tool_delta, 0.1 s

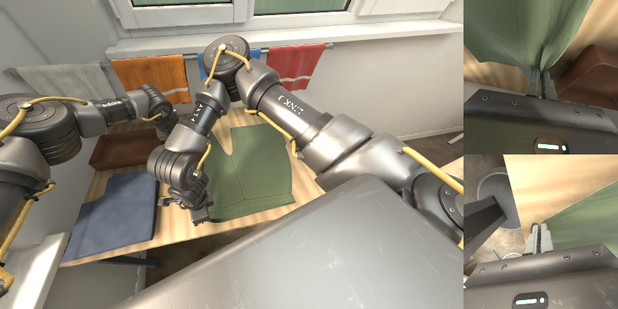R -99 542 163, 0 100 0, -33 0 94, 4. L -251 530 494, -11 91 39, -96 0 -28, 6. Base. Head -25 53. Camera 609, 0 79 61, 100 0 0

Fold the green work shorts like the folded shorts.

R489494481500500494502 L494490475498493494499
